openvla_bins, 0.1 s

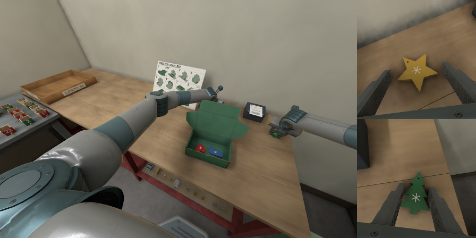R 615 85 747, 39 33 86, 71 48 -51, 46. L 307 -91 933, 47 21 85, 71 48 -51, 101. Base. Head 26 43. Camera 592, 0 -73 -69

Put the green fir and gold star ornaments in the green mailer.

128 128 128 128 128 128 31 128 128 128 127 128 128 121 128 128 128 128 128
